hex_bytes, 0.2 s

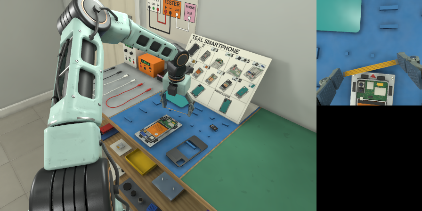R 83 591 766, 7 98 19, 88 3 -47, 109. Base. Camera 647, 0 60 80, 100 0 0

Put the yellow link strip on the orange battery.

78D7CC7B28538AC6883D4800800800
